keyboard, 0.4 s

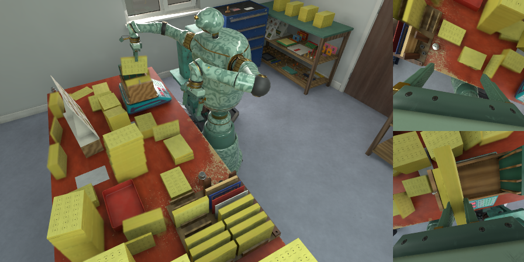R -459 758 1581, -14 99 -5, -41 -1 91, 24. L -57 743 974, -20 97 -14, -60 0 80, 110. Base. Camera 1156, -3 68 73, 100 4 0

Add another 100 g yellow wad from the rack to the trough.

R> a10 f68 w20 x3
